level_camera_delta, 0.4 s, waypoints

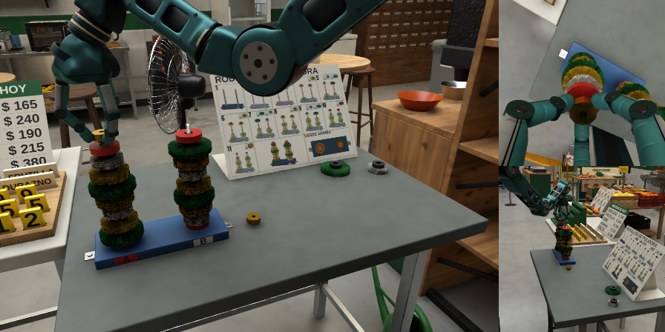R -261 203 578, 0 100 0, 94 0 33, 24, tips 0 -19 152, 18 11 152, -18 11 152. Base. Camera 452, -1 42 91, 100 2 0

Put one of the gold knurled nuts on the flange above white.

R501500499500507500485t499513494i481492491m519488489 B500500500
